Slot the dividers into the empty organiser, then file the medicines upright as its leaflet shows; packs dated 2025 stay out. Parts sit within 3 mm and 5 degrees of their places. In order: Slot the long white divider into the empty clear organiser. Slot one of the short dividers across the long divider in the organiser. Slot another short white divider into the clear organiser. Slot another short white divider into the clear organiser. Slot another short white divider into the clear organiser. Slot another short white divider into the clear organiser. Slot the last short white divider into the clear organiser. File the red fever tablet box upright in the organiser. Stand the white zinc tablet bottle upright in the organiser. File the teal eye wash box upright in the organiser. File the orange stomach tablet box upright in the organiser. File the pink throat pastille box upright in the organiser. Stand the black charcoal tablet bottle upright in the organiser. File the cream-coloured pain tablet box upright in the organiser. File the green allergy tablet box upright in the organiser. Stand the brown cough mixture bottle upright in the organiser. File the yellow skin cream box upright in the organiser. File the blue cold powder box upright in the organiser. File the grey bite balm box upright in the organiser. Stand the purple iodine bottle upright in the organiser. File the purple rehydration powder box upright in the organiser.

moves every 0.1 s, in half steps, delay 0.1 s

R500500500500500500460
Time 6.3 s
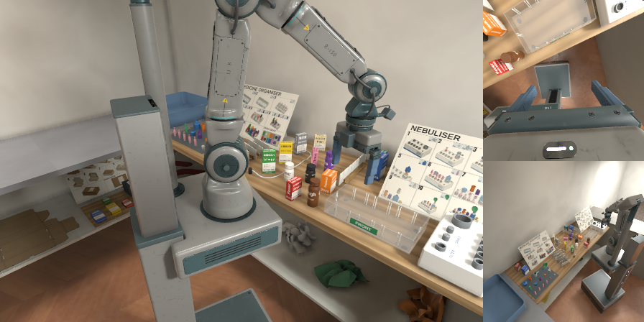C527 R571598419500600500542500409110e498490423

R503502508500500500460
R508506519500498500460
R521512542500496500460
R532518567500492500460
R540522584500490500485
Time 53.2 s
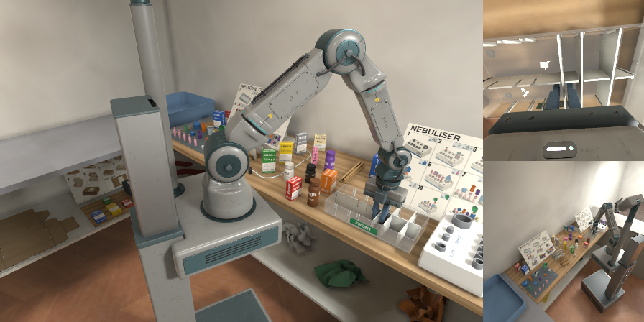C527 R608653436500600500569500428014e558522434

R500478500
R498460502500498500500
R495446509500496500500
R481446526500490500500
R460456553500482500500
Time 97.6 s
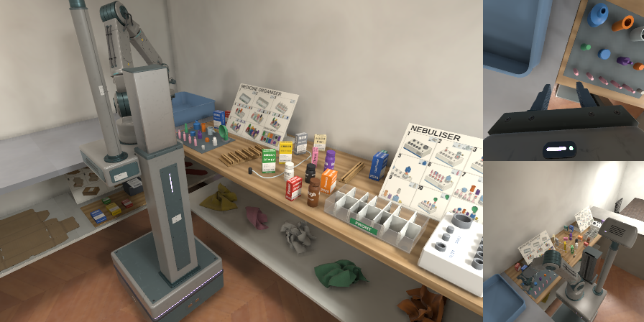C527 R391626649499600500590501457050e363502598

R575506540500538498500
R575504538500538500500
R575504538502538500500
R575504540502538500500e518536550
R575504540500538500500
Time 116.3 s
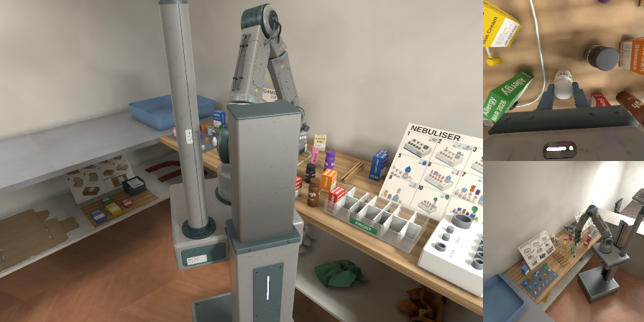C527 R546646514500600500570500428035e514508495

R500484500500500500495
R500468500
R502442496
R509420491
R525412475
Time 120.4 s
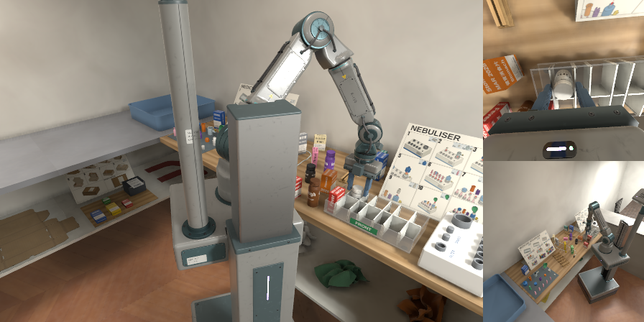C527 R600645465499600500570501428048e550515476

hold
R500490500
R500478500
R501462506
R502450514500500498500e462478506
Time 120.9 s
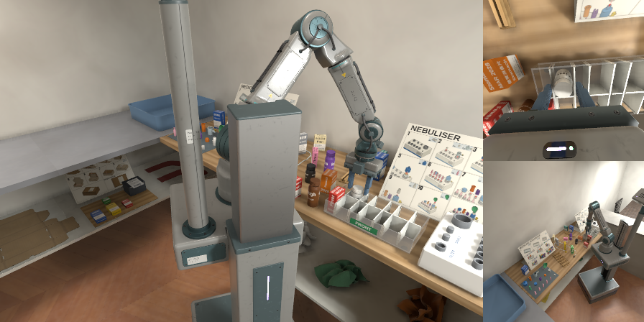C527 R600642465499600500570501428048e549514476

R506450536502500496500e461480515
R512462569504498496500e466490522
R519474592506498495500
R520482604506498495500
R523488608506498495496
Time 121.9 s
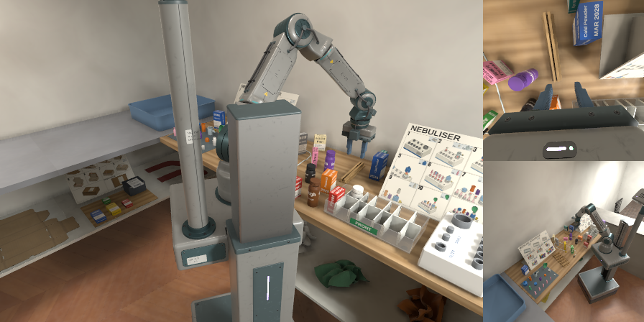C527 R612629509508599508572500430044e539516490

R581490571507498493500
R588492562507498493500
R595492554505500493500
R600494547505498493500e556568516
R598498545507498493500e559574509
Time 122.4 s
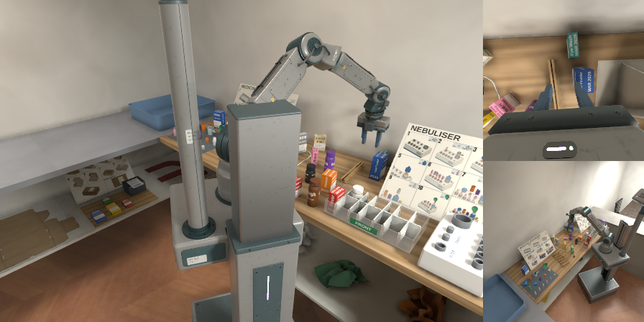C527 R635627527512598513573500431044e550529497

R591506542507498493500
R572514532
R544516519504500498500
R521512510504500498500
R508508501
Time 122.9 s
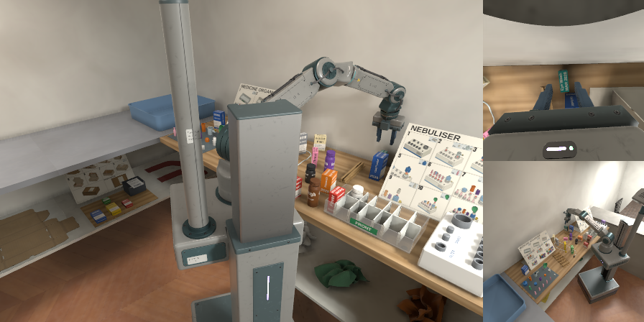C527 R654630536515597517573500432044e564548498

R502506500
R500504500
hold
hold
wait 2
R498514500
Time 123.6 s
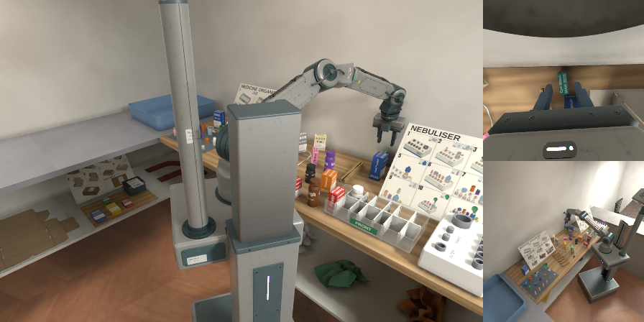C527 R654631536516597518574500432044e565550497

R498532500500498500500
R498554502
R498566502500498500500
R500556500
R500536500
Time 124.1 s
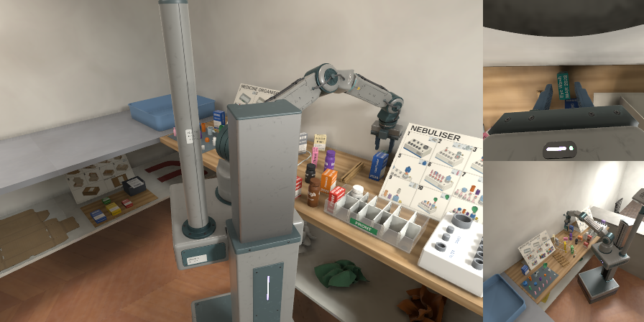C527 R654641537516597518574500433044e566554498

R500516500
R498508500
hold
R500500500
R500498500500498500476
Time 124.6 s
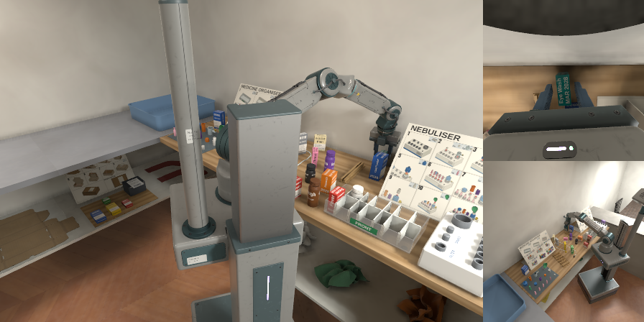C527 R654647537516597518575500433044e567557499

hold
hold
hold
R500498500500500498495
R500486500
R500468500
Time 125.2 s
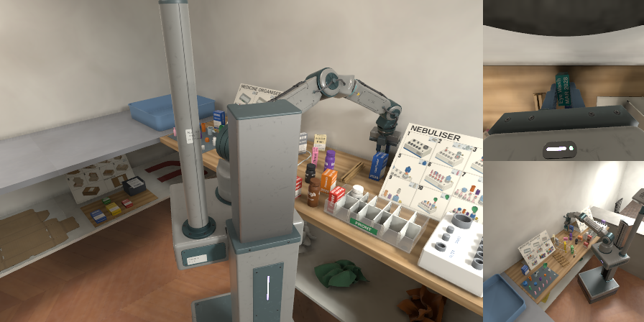C527 R654646537516597518575500434023e567557499

R500442498
R500420498500502502500
R498404498
R495396494500502500500
R488398483
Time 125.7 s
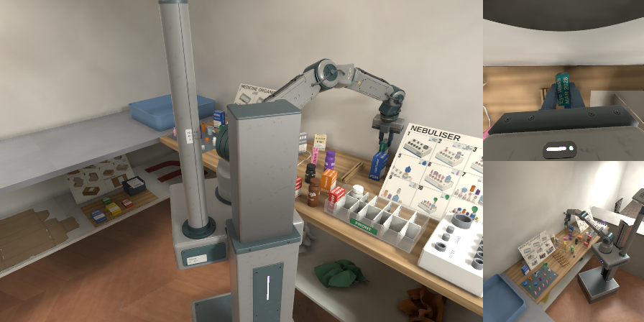C527 R654629536516597518575500433023e565548497

R478410468e467438490
R466432450500502500500e456428485
R454454433
R446478420
R442496414498502502500
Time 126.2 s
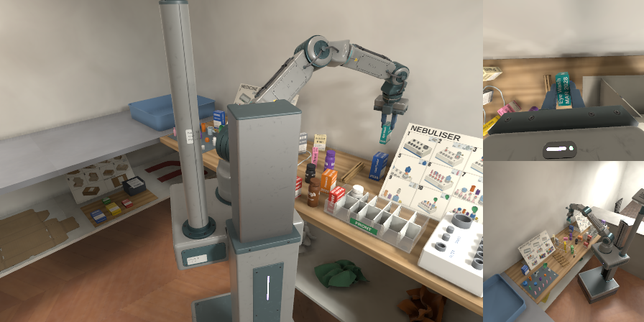C527 R646608526517597518574500432023e554529492

R442508412
R442510412
R439512410500502500500
R440512412
R440512412498502500500
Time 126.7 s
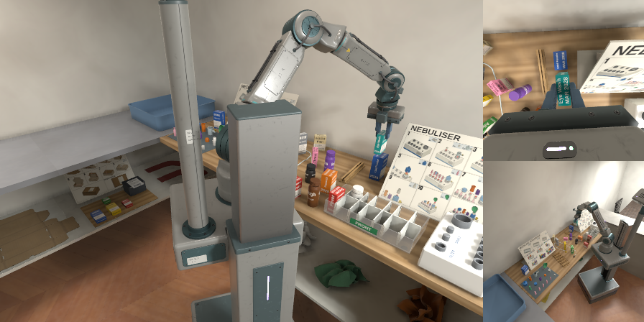C527 R630610502517597518573500431023e543512481

R442512412498502502500
R442512412
R442512412500502500500
R440512412500502500500
R439512410
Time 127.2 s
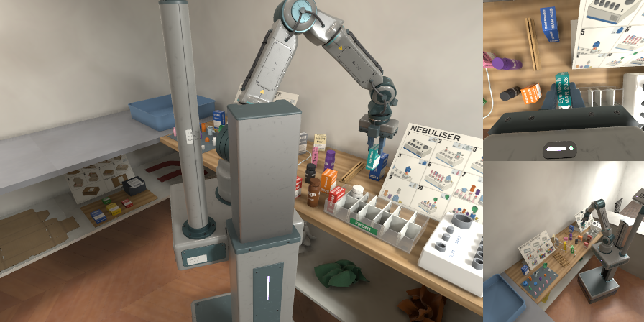C527 R614613478517597518571500430023e535502467

R441512410498502502500
R442512412
R442518414500502500500
R444528418500502500500
R451542427
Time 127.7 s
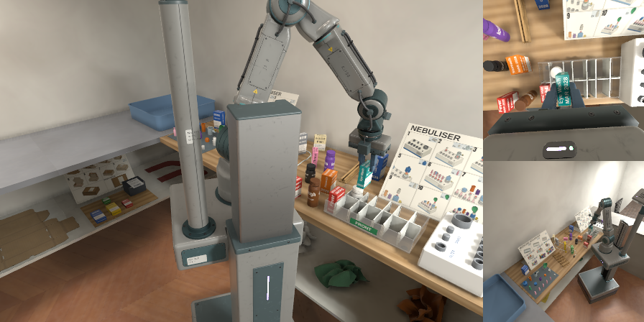C527 R598617454518597517570500429023e528496454

R461554442498502502500
R476546465
R490530485
R498516496e517506506
R500510500
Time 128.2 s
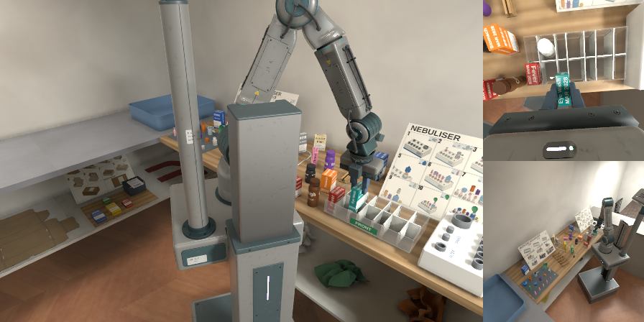C527 R590628441517597517569500428023e534498449

hold
R500502500
hold
hold
hold
R507500509
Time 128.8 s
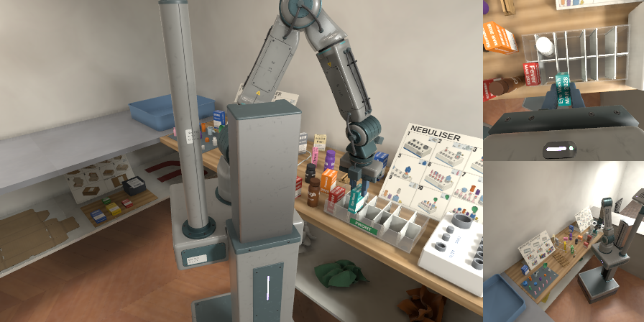C527 R590629441517597517569500428023e535498450

R516500516
R523504524502502500500
R525510525
R518518518
R509524509
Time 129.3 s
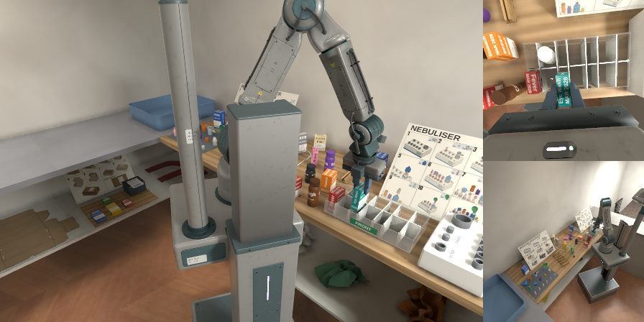C527 R594630445517597517569501427023e538500453

R502536502
R500546498
R500548498
R500542500
R500528500
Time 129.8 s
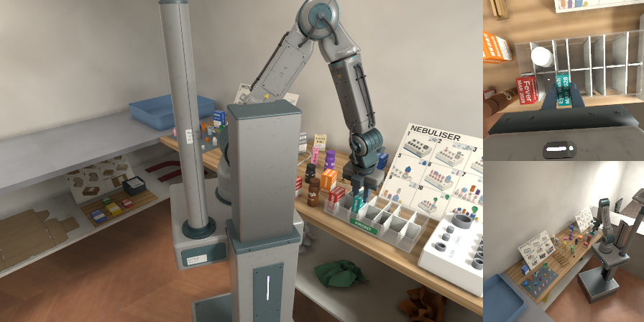C527 R595641446517597517569501427023e548505451

R500516500
R500508500
hold
hold
hold
hold
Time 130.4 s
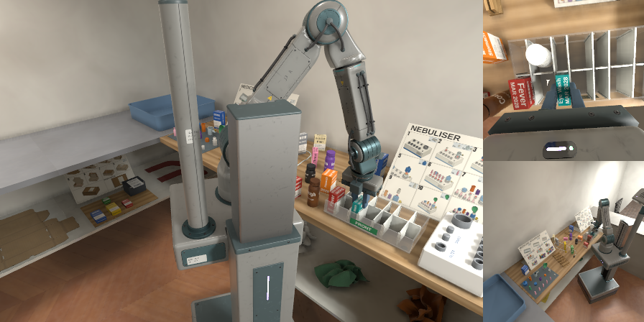C527 R595645446517597517569501427023e551507450

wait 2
R498506500500500500513
hold
R500502502
hold
R500490500
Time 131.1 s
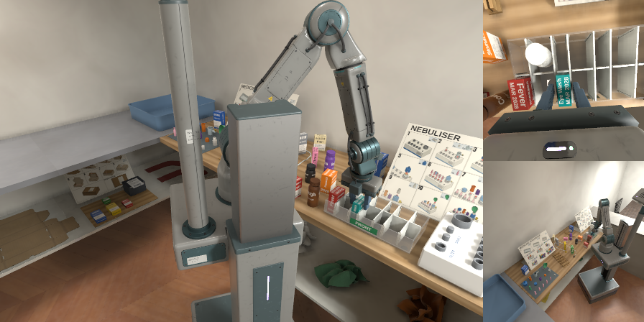C527 R595645447517597517569501427036e552508449

R500478500498498502500
R497458508494496503500
R494436519493494505500
R488430540493492507500
R483442562493492509500
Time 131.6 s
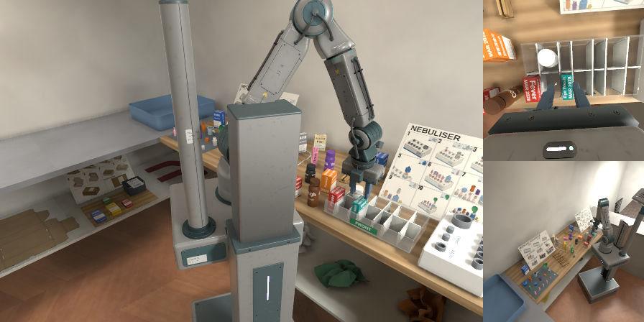C527 R594634449514598514571500430036e543503455

R479466583491492509526
R479488595491492507500
R477502601491492507500
R474510604491492509500
R475514601491492509500
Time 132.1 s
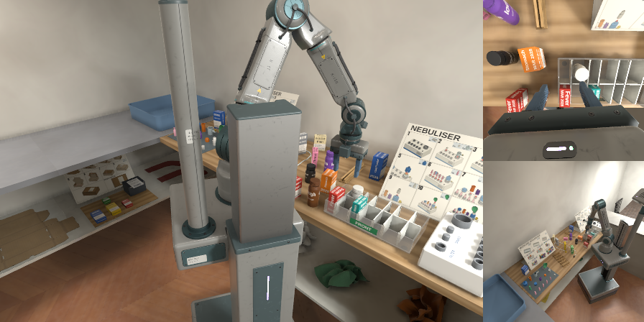C527 R588629473506600507576500436062e530501470

R477514595491492507500e480524571
R481508579493494505500
R486500554496496504500
R493498527
R499502510
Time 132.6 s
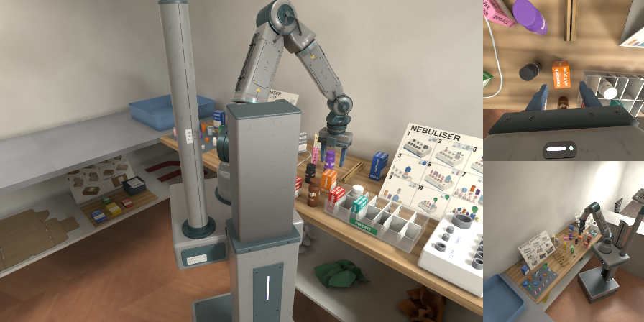C527 R583631494500600500580500440062e525506485

R500506504
R500504500
hold
hold
hold
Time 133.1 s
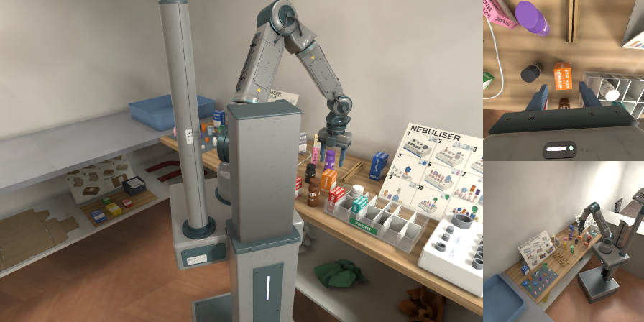C527 R583631494500600501580500440062e526506486

hold
R500516500
R500534500
R500554500498500500500
R498564500
R498554500
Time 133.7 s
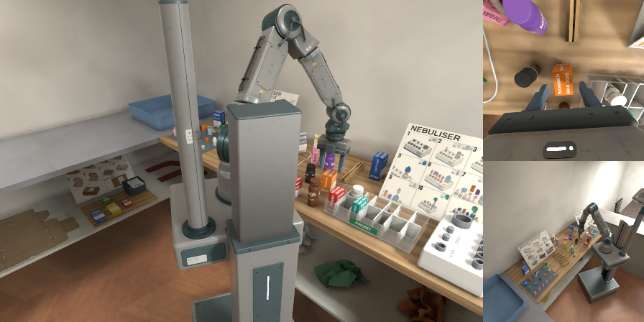C527 R583640494500600500580500440062e530510489

R500536500
R500518500
R500506500
hold
hold
R500500500500500500475
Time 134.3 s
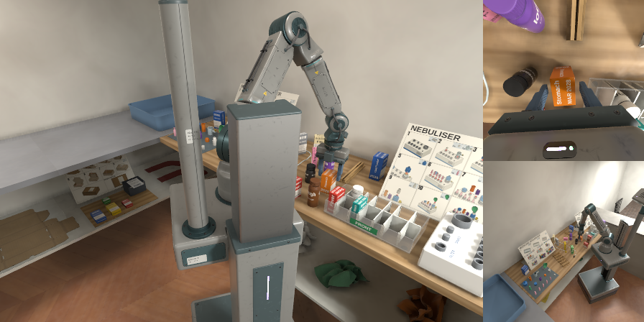C527 R583647494500600500580500440062e535514491

hold
hold
hold
R500498500
R500486500500500500495
R500468498
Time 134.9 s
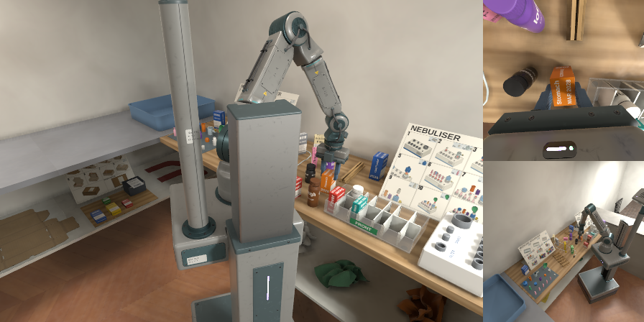C527 R583647494500600500580500440041e535514491

R502444496
R507426489500502500500
R521418469500506500500
R536420448500508500500
R547428434500508500500
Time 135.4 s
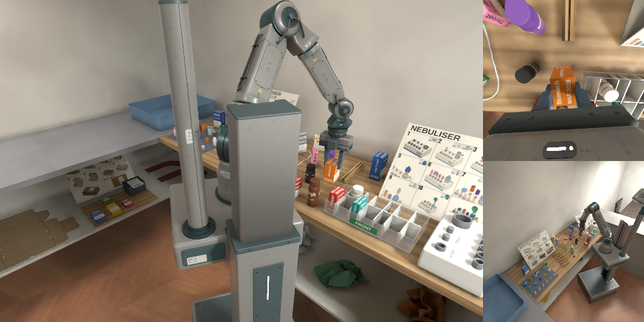C527 R585631491500600500579500438041e527506485

R552436428500506500500e504486467
R556450423498506500500
R557464419498508500500
R560482413500508500500
R562500412500508500500
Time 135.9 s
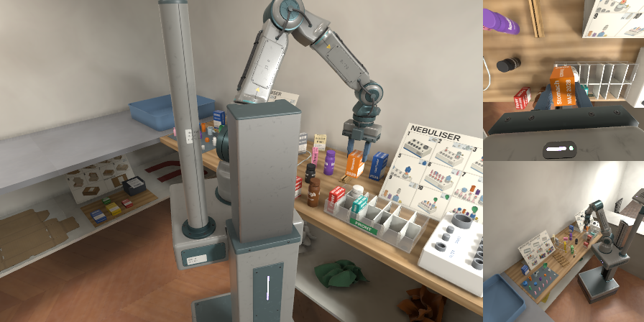C527 R599616471500600500574500433041e530503476

R559518419500508500500
R550532430500506500500
R533532452500504498500
R515524476500504498500
R503514494
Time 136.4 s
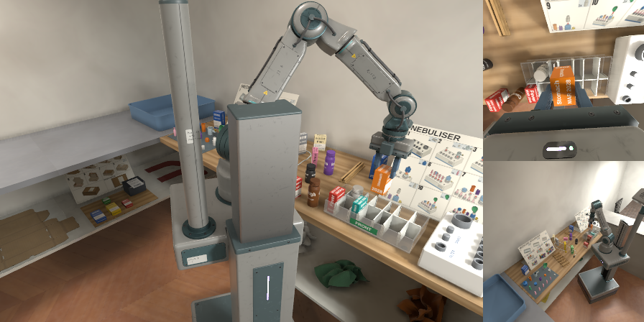C527 R613621452500600500570501429041e546509472

R500508500
R500504500
R500502500
hold
hold
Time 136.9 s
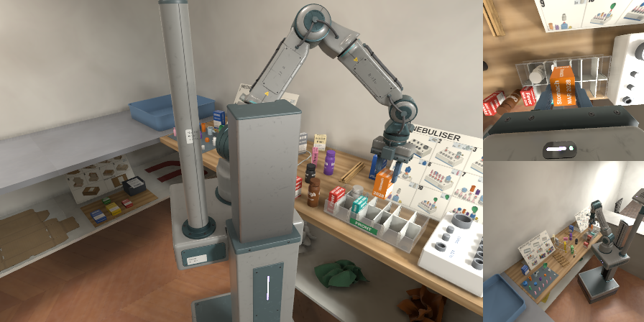C527 R614623451500600500569500428041e547510472

hold
R500514500
R500530500498500502500
R500540500
R500544500
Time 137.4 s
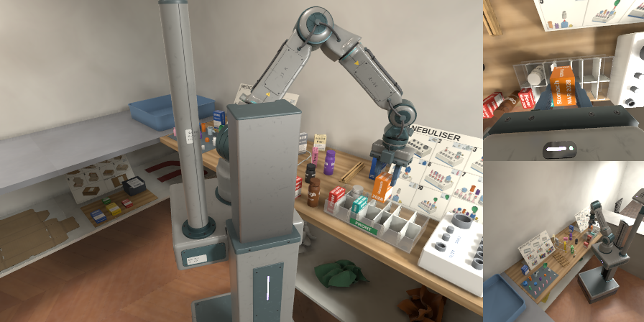C527 R614627451499600500569500428041e549512472

R500546498
R500546498
R500550500
R500552500e527528507
R500542500
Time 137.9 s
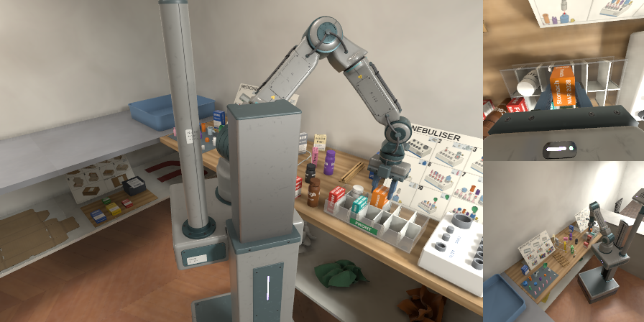C527 R614641451499600499569500428041e556518473

R498526500
R498512500
hold
hold
R500502502500500500513
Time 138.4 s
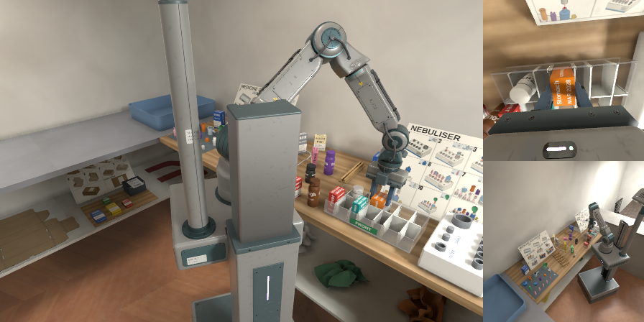C527 R614645450499600499569500428041e560522474

hold
hold
hold
R500492498
R500480500
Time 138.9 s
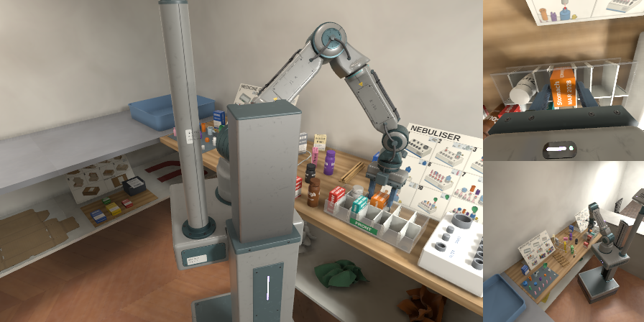C527 R614646451499600499569500428054e560522474

R498464502
R497450508500498500500
R491450527500494500500
R480460557500488500500
R471472582500484500500
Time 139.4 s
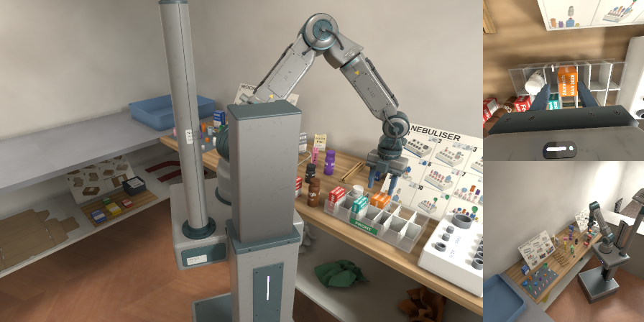C527 R612635455500600500572500430054e553516474

R469482594500482500500
R467488596500484500490
R467492598500484500500e458494539
R467494598500482500500e460498539
R467494598500482500500e462500535
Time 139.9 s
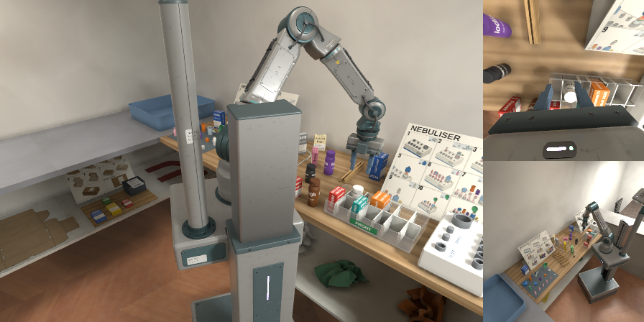C527 R603631480500600499582500443044e541512483

R467492598500484500500
R467492598500484500500
R467494598502482500500
R467494598502482500500
R467494598500482502500
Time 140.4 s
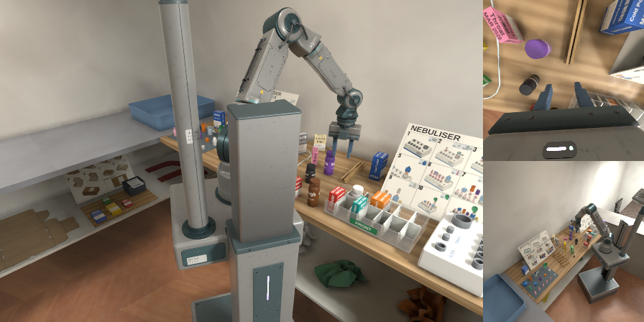C527 R594629507500600500590500457044e531512491

R465494599500482502500
R467494598500484500500
R467494598502484500500
R467500594502482500500e478522537
R470508588500484500500
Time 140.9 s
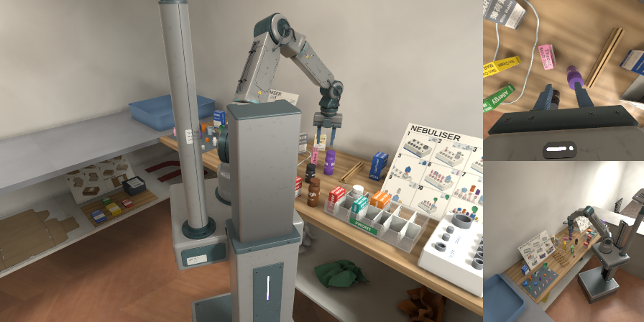C527 R585627534500600500596500472044e524515500

R476514569500488500500
R487516542502492500500
R496514517502494500500
R499510506
R500506502
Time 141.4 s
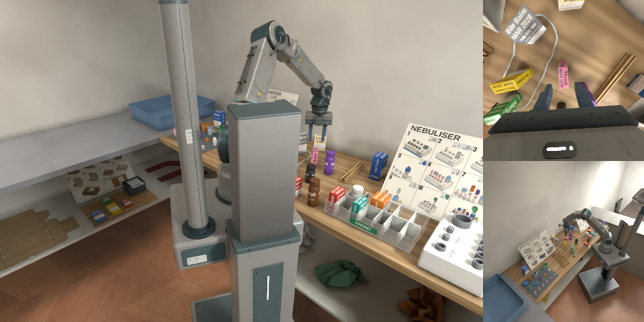C527 R581631547500600500598500481044e521521507

hold
R500502498
hold
R500500500
hold
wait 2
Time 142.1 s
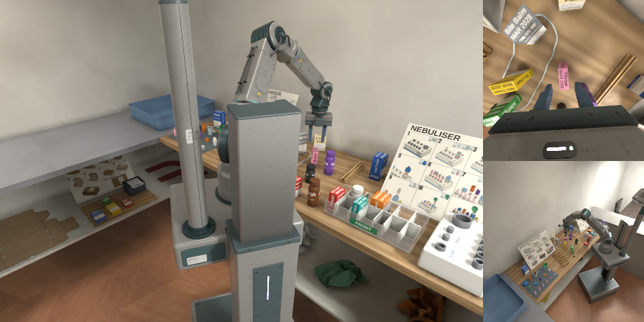C527 R581632547500600500598500481044e522521507

R500514500500502500500
R500532500
R502552500
R502564500500502500500
R500554498
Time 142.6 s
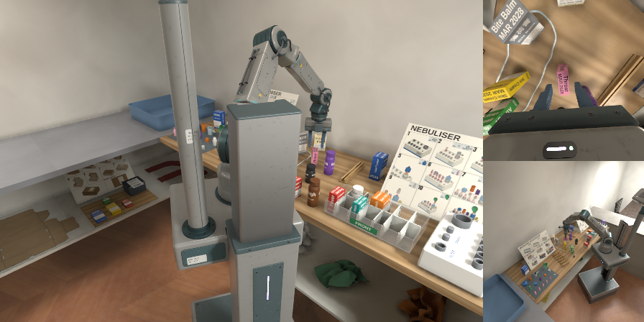C527 R581640547500600500598500480044e524524509

R500534500
R500516500
R500508500
hold
hold
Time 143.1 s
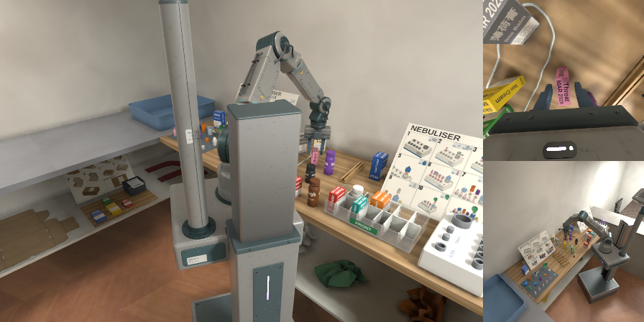C527 R581647547500600500598500479044e526529512

R500498500500500500476
hold
hold
hold
R500498500
R500486500500500500495
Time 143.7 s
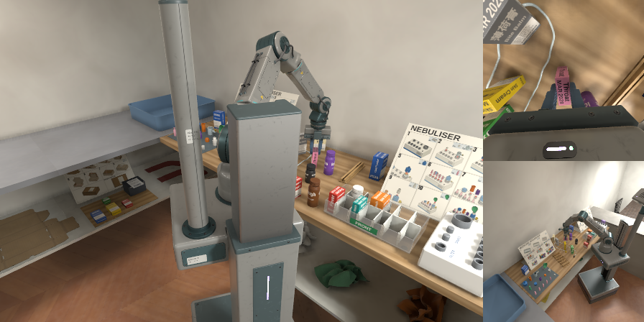C527 R581647547500600500598500479023e526529512

R500468498
R500444496500502500500
R499426488500504500500
R494420464500506500500
R491428437500510500500
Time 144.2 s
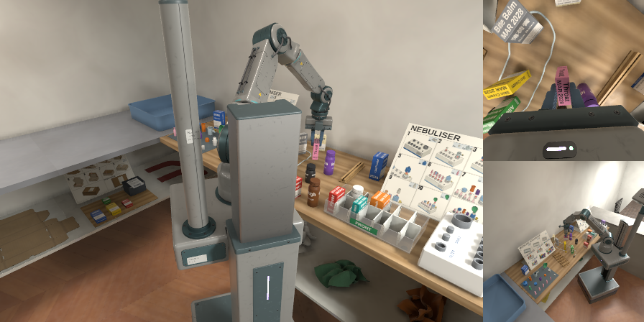C527 R581633545500600500597500477023e523522508

R488442417500512500500e472444447
R487458405498512500500
R484468399498512500500
R486474395498512500500
R488476395498512500500
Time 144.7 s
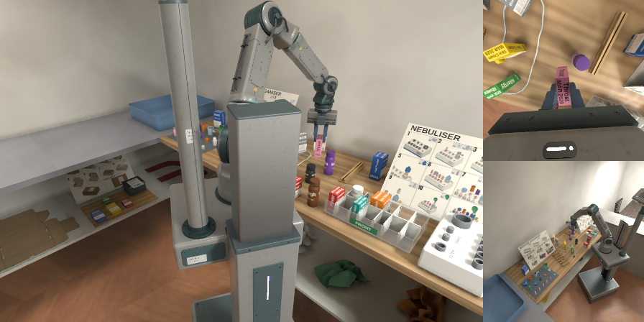C527 R578620520501600500594500467023e516507492

R488476397498512500500
R492476396500512502500
R496474394500512502500
R508474394498512500500
R516474397498512500500
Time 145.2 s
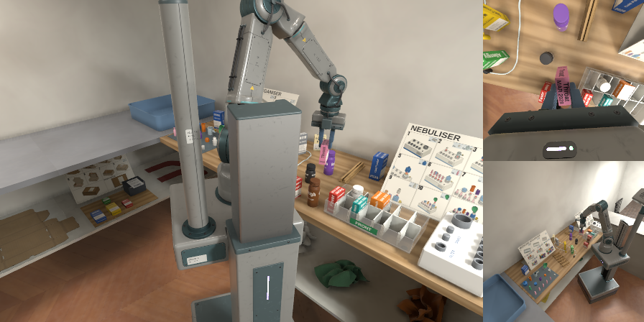C527 R576614492500600501590500456023e513497473

R529474400498512500500
R537474401498512500500
R548476406500512500500
R554476411500512500500
R558476413498512500500
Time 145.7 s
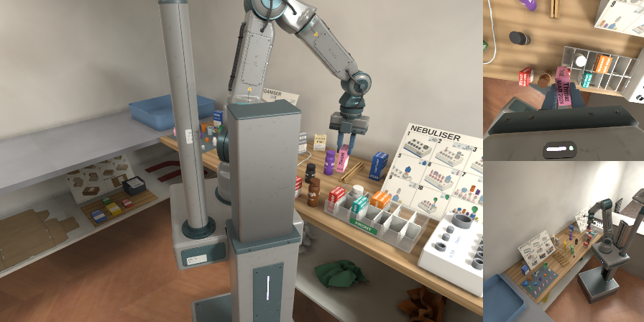C527 R585607465500600501584501446023e515494461

R558476413498510500500
R558480413500512498500e546516511
R558488413500512498500
R553508421498510500500
R546532430498510500500
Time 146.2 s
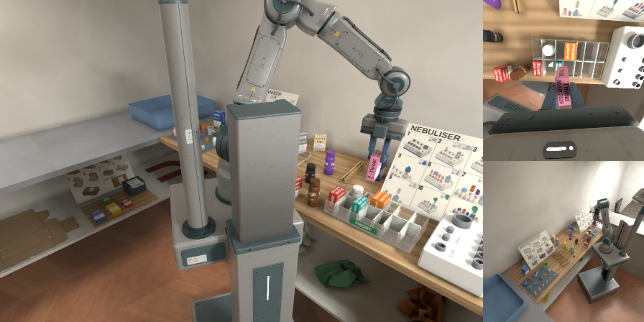C527 R601602442500600500578500437023e527497463

R534560448500512498500
R524582465500512498500
R512592483500510500500
R504590496500510500500
R500564500500508498500
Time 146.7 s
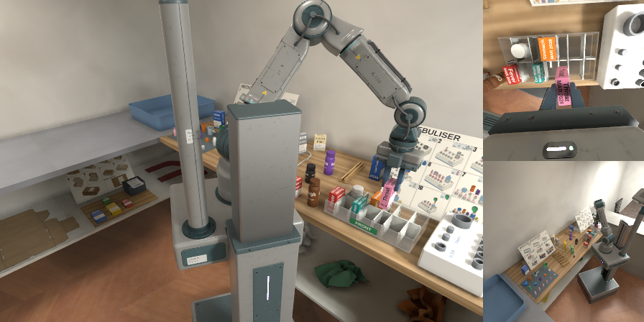C527 R608622432499600500571501430023e546507465

R498536500500504498500
R498516500
R500510500
hold
R500502500
